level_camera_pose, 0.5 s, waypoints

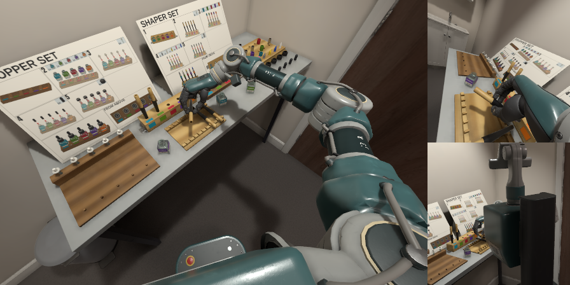R -83 448 438, -30 91 -27, -94 -33 -8, 13, tips 15 32 125, 24 61 125, 6 59 125, -10 41 60, -21 41 54. Base. Camera 532, 0 83 55, 100 0 0
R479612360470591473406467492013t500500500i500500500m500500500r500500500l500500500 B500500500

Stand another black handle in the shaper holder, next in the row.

R474605363434568469426448543000t500505499i500499500m500496499r501499501l501500500
